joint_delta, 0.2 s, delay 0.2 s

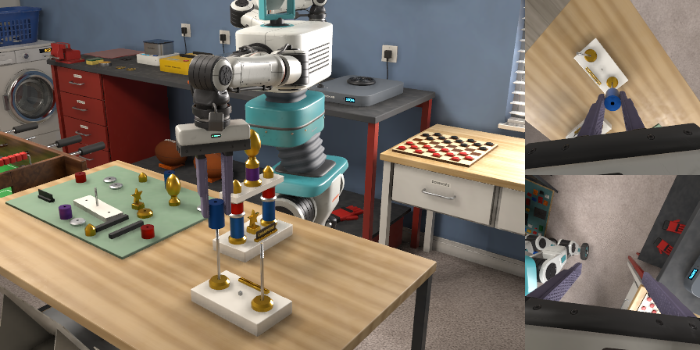R joints 105 6 68 127 65 97 43, 138 -506 1093, 0 0 -100, 0 -100 0, 128. L joints 78 140 -79 56 -84 98 -128, -151 751 1055, 0 0 -100, 72 70 0, 31. Torso joints 396. Base. Camera -684 1619 1506, 42 -84 -35, -90 -44 -1

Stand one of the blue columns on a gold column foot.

L520503476512494482505469 B500500500
